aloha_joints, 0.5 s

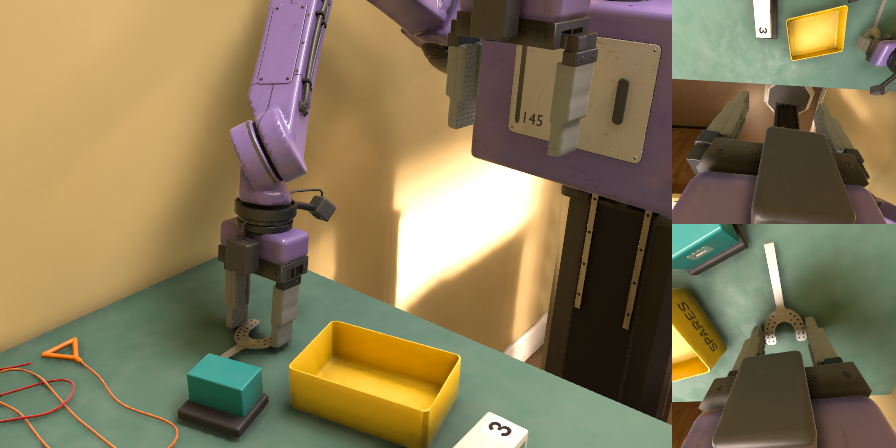R joints 128 7 26 90 -28 -45 39, 566 -119 18, 15 3 -99, 23 -97 0, 59. L joints 151 27 50 96 -6 -103 79, 460 126 294, 0 0 -100, 0 -100 0, 94. Torso joints 664. Camera 955 462 463, -60 -68 -41, -75 66 0
[2.643, 0.470, 0.872, 1.670, -0.112, -1.798, 1.375, 1.00, 2.231, 0.118, 0.450, 1.577, -0.485, -0.789, 0.682, 0.63, 0.664]

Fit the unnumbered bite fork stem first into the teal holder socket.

[2.642, 0.470, 0.872, 1.672, -0.114, -1.796, 1.375, 1.00, 2.331, 0.183, 0.532, 1.644, -0.477, -0.897, 0.602, 0.57, 0.665]
